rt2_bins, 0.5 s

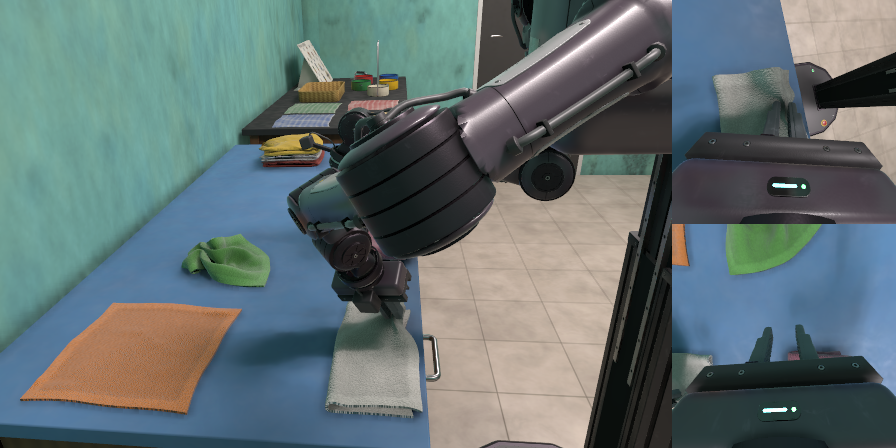R 475 -248 865, 35 2 -94, 5 -100 -1, 32. L 331 6 807, -33 -44 -84, -93 30 21, 10. Base. Camera 324 715 1285, 12 -91 -41, -99 -12 -4

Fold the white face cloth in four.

0 128 128 128 128 128 128 180 139 110 139 160 100 158 152 128 128 128
